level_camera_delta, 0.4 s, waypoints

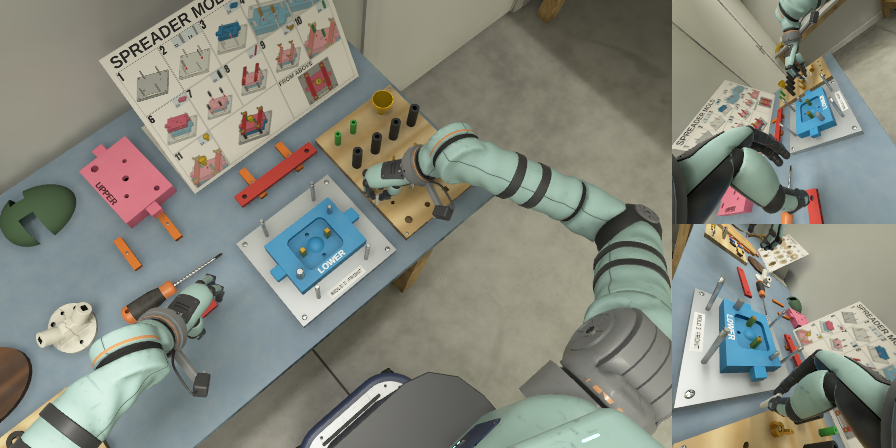R 70 891 378, -5 100 1, -98 -5 17, 0, tips 12 32 104, 14 46 106, 6 37 56. L -195 814 153, 0 100 0, -32 0 -95, 42, tips 13 -12 105, 18 -67 106, 3 -67 105. Base. Camera 959, 0 94 34, 100 0 0

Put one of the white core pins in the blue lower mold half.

R404482457500500500501t501507497i501493498m500500500 L499500500500500500501t500500500i500499499 B500500500
